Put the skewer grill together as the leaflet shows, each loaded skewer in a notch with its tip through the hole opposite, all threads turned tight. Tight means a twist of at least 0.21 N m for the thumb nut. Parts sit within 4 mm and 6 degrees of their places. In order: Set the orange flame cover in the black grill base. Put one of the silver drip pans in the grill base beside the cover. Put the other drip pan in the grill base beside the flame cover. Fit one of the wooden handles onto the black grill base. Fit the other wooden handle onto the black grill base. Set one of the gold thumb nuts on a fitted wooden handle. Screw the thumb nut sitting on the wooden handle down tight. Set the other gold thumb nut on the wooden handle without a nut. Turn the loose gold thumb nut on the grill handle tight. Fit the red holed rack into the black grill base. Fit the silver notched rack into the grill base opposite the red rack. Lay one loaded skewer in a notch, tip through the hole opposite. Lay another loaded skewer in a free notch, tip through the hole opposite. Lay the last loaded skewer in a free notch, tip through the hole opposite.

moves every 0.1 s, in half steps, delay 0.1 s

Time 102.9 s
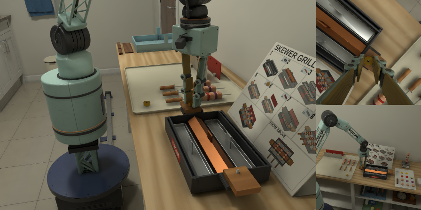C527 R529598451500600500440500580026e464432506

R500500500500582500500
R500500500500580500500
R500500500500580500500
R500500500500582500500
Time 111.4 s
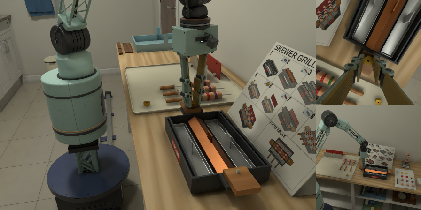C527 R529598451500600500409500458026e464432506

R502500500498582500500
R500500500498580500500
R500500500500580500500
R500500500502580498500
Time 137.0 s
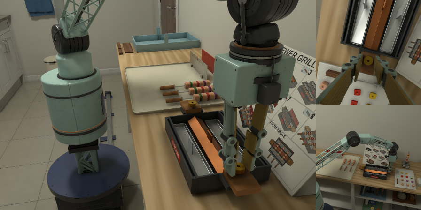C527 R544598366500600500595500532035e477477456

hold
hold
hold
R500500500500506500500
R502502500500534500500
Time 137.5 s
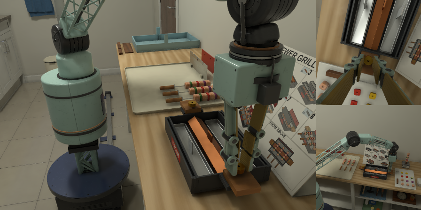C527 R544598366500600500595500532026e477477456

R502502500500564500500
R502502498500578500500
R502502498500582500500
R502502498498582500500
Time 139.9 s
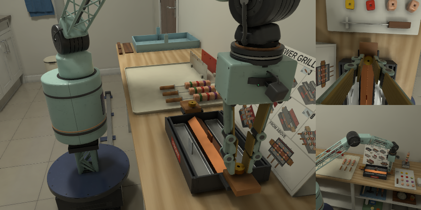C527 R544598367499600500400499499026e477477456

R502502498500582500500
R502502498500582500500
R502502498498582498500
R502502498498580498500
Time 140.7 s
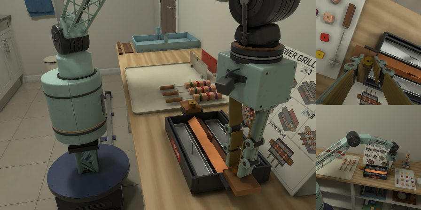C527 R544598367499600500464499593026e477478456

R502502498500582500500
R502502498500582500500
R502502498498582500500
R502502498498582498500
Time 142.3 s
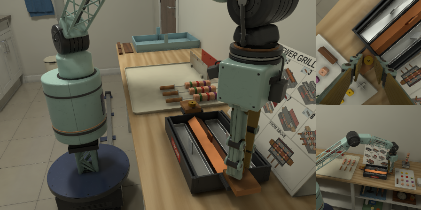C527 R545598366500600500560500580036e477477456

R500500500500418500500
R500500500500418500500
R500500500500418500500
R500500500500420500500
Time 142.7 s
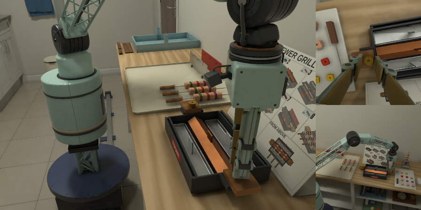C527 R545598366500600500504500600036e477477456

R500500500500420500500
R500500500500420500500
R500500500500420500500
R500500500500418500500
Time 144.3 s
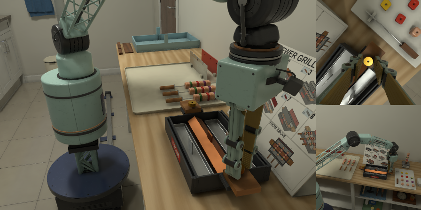C527 R544598366500600500433500426036e477477456

R500502500500420500500
R500500500500420500500
R500500500500420500500
R500500500500418500500
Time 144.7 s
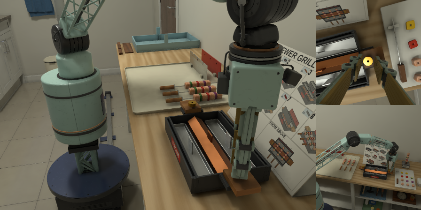C527 R544598366500600500487500401036e477477456

R500500500500418500500
R500500500500420500500
R500500500500420500500
R500500500500420500500
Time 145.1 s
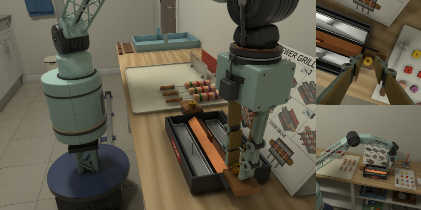C527 R544598366500600500546500411036e477477456

R500500500500420500500
R500500500500418500500
R500498500498418500500
R502500500498420500500
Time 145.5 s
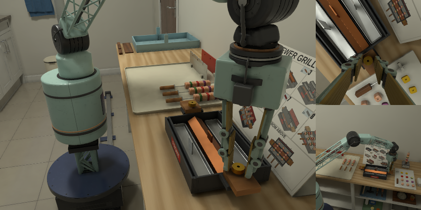C527 R544598366500600500589500454036e477477456

R500500502500420500500
R500502500500420500500
R500500500500426500500
R500498500500456500500
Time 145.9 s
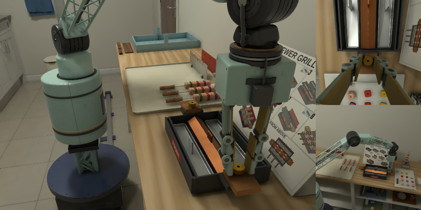C527 R545598366500600500599500513036e477477456

hold
hold
R500500500500500500500
hold
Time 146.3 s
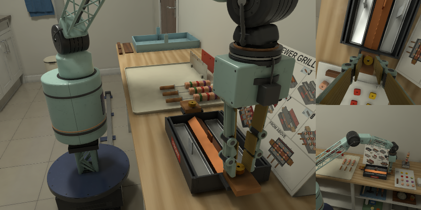C527 R545598366500600500595500532036e477477456

hold
R500500500500500500465
hold
hold
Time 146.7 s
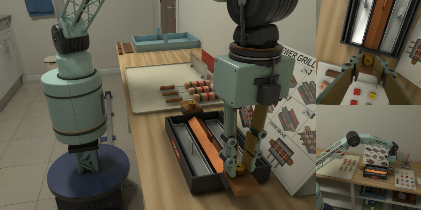C527 R544598366500600500595500532032e477477456

hold
R502500500500508500500
R502500500500538500500
R502500500500568500500
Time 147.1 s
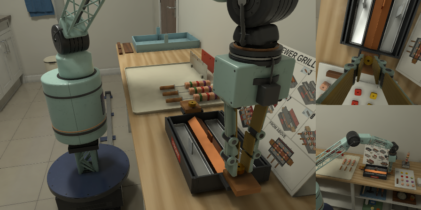C527 R544598366500600500596500527026e477477456

R502500500500580500500
R502500500500582500500
R502500500500582500500
R502500500500582500500
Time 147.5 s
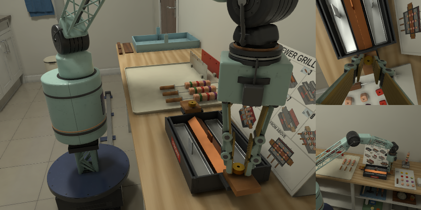C527 R544598366500600500595500469026e477477456

R502500500500582500500
R502500500500582500500
R504500501500582500500
R504500501500582500500
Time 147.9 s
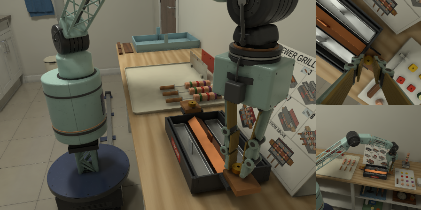C527 R544598366500600500560500420026e477477456

R504500501500582500500
R504500501500582498500
R504500499500582498500
R504500499500582498500
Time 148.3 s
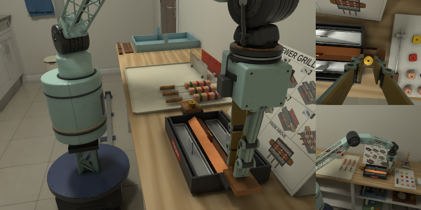C527 R544598367499600500504500400026e477477456

R504500499500584500500
R504500499498584500500
R504500499498582498500
R504500499498582498500
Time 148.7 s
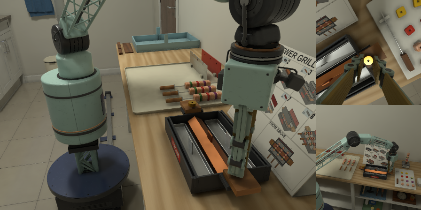C527 R544598367499600500445500416026e477478456

R502500498500582498500
R502500498500582500500
R502500498498582500500
R502500498498582500500
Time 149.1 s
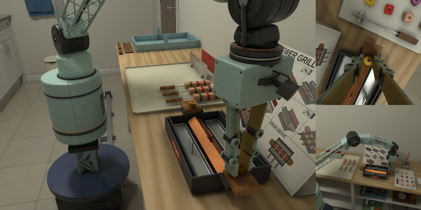C527 R544598367499600500407500462026e477477456

R502500498498582500500
R502500498500582498500
R502500498500582500500
R500500498500582500500
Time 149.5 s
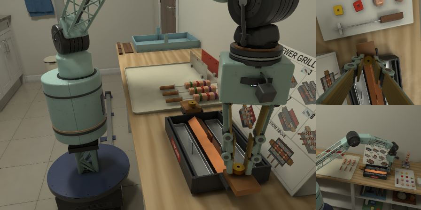C527 R544598367500600500403500522026e477477456

R500500498498582500500
R500500498498582500500
R500500498498582500500
R500500498500582500500
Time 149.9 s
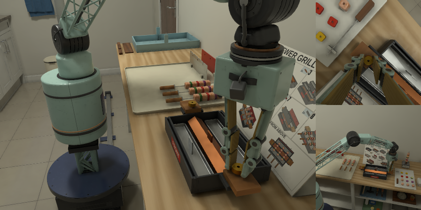C527 R545598367499600500433499574026e477477456

R500500498498582500500
R500500498498580500500
R500500498498580500500
R500500498500580500500
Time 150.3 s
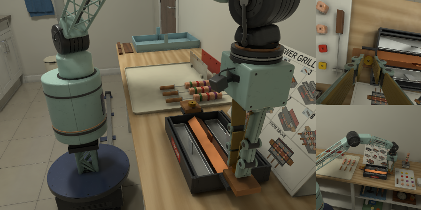C527 R545598367499600500488500599026e477478456

R500500500500582500500
R500500500498582500500
R500500500498580500500
R500500500500566500500
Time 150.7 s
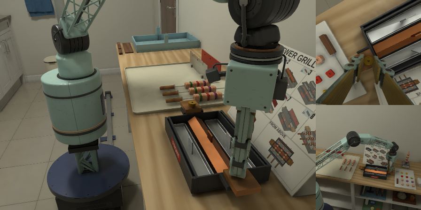C527 R545598366500600500548500588026e477478456

R500500500500534500500
hold
hold
R500500500500500500510
R500500500500500500509
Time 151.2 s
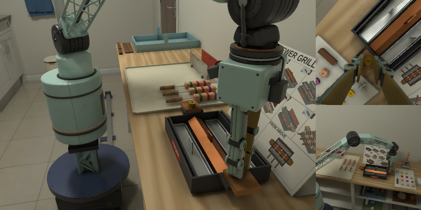C527 R544598366500600500566500575026e477477456

hold
hold
R500500500500496500500
R500500500500468500500
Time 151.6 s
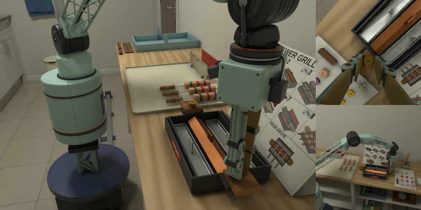C527 R545598366500600500566500575036e477477456

R500500500500438500500
R500500500500422500500
R500500500500418500500
R500500500500418500500
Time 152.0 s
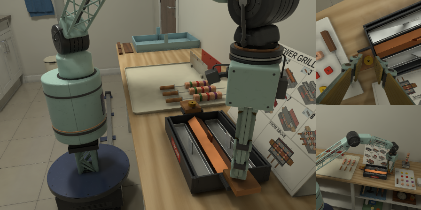C527 R545598366500600500526500597036e477477456

R500500500500420500500
R500500500500420500500
R500500500500418500500
R500500500500418500500
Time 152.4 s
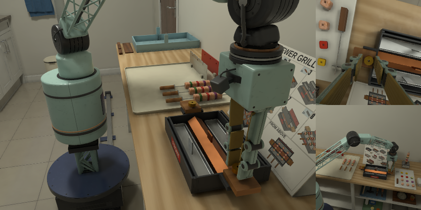C527 R545598366500600500465500594036e477477456

R500500500500420500500
R500500500500420500500
R500500500500420500500
R500500500500420500500
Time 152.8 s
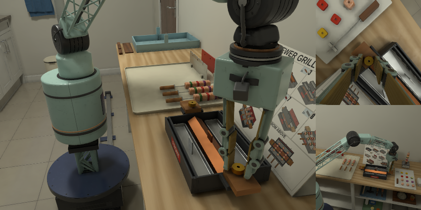C527 R545598366500600500418500557036e477477456

R500500500500420500500
R500500500500418500500
R500500500500418500500
R500500500500420500500
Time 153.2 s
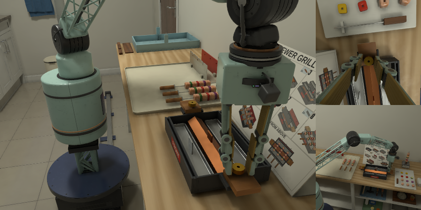C527 R545598366500600500400500499036e477477456

R500500500500420500500
R500500500500420502500
R500500500500418502500
R500500502500418500500
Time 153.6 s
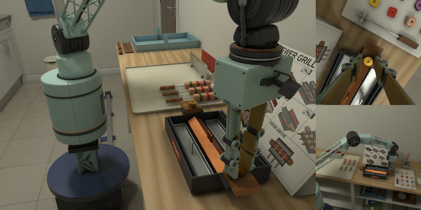C527 R545598366500600500418500442036e477477456

R500500500500420500500
R500500500500420500500
R500502500500420500500
R500500500500420500500
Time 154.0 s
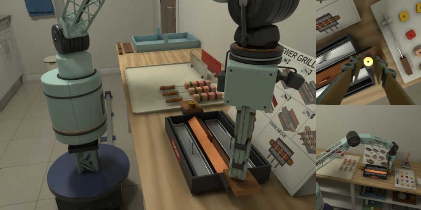C527 R545599366500600500466500406036e477477456

R500498500500418500500
R500500500500418500500
R500500500500420500500
R500500500500420500500
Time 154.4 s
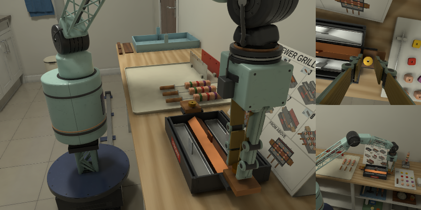C527 R544598366500600500527500404036e477477456

R500500500500420500500
R500500500500420500500
R500500500500418500500
R500500500500418500500
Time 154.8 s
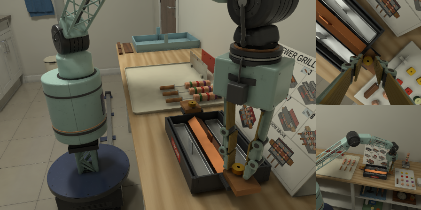C527 R545599366500600500577500436036e477477456

R500500500500420500500
R500500500500420500500
R500500500500418500500
R500500500500418500500
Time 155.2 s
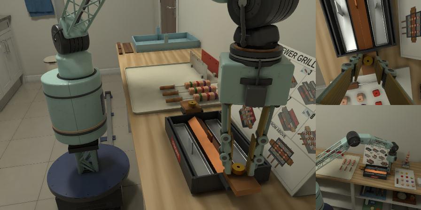C527 R545598366500600500600500492036e477477456

R500500500500430500500
R500500500500460500500
hold
hold
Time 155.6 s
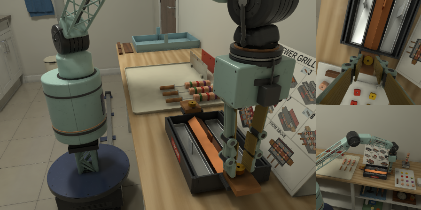C527 R545598366500600500595500533036e477477456

hold
R500500500500500500465
hold
hold
hold
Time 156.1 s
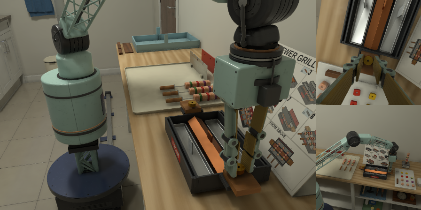C527 R544599366500600500595500532027e477477456

R502500500500512500500
R502498500500542500500
R500498500500568500500
R500498500500580500500
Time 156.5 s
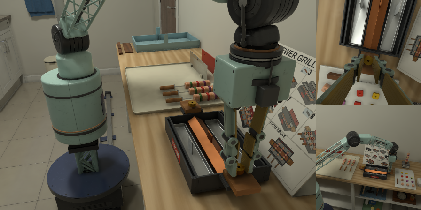C527 R544599366500600500598500519026e477477456

R502498500500582500500
R502498502500582500500
R502498500500580500500
R502498500500580500500
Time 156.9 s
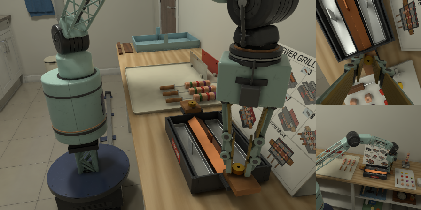C527 R544599366500600500592500460026e477477456

R502498500500582500500
R502498500500582500500
R502498500500582500500
R504498501500580500500
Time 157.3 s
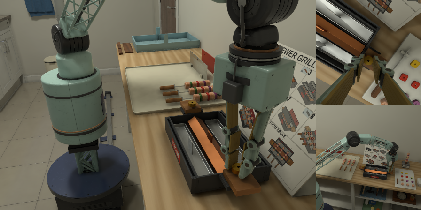C527 R544599366500600500552500415026e477477456

R504498501500580500500
R504498501500582500500
R502498500498582498500
R502498498498580498500
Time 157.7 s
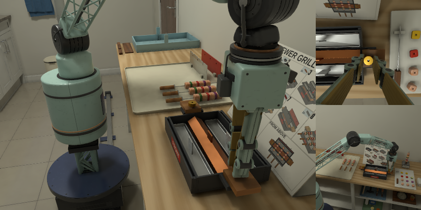C527 R544599367499600500494500400026e477478456

R502498498500580500500
R504498499500582500500
R504498499500582500500
R502498498498580498500
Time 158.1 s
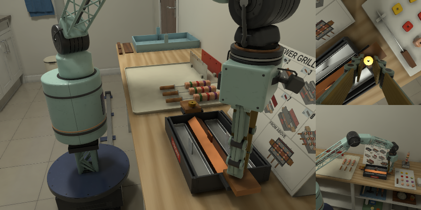C527 R544599367499600501438500422026e477478456

R502498498498580498500
R502498498498582500500
R502498498500582500500
R502498498500580500500
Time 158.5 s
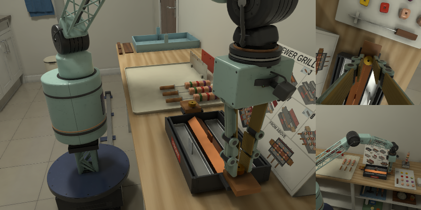C527 R544599367500600500404500472026e477477456

R502498498498580500500
R502498498498582500500
R500498498498582500500
R500498498500580498500
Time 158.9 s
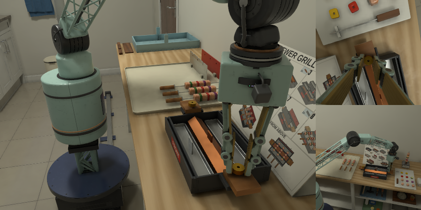C527 R544599367499600500405499532026e477477456

R500498498500580500500
R500498498498582500500
R500498498498582500500
R500498498498580500500
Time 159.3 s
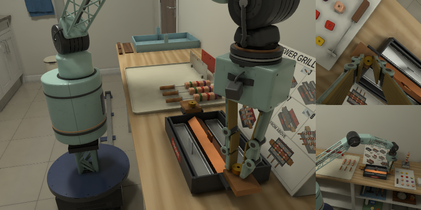C527 R545599367500600500441500580026e477477456

R500500498500580500500
R500500500500582500500
R500500500498582500500
R500500500498582500500
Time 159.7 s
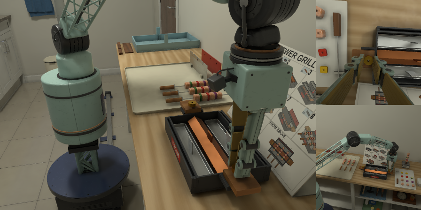C527 R545599367499600500497500600026e477478456

R500500500500580500500
R500500500500580500500
R500500500500562500500
R500498500500530500500
